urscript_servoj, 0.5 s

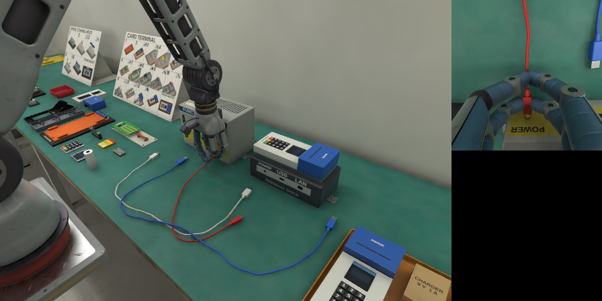R joints 0 37 117 0 26 -90, 760 -1 50, 0 0 -100, 0 100 0, 0, tips 18 -2 146, 18 6 148, -18 11 146, -18 -10 147. Torso joints 427. Base. Camera 300 -528 525, 59 59 -55, 68 -73 -6
servoj([0.0017, 0.6438, 2.0479, -0.0033, 0.4488, -1.5712])
rq_move(255)
set_thumb([0.018, -0.002, 0.146])
set_index([0.018, 0.006, 0.148])
set_middle([-0.018, 0.011, 0.146])
set_ring([-0.018, -0.010, 0.147])
set_torso([0.427])
set_base([0.000, 0.000, 0.0000])

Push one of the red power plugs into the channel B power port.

servoj([0.0025, 0.6659, 1.9940, -0.0029, 0.4784, -1.5724])
set_thumb([0.018, 0.026, 0.127])
set_index([0.018, -0.036, 0.116])
set_middle([-0.018, -0.030, 0.119])
set_ring([-0.018, 0.030, 0.118])
set_base([0.000, 0.000, 0.0001])
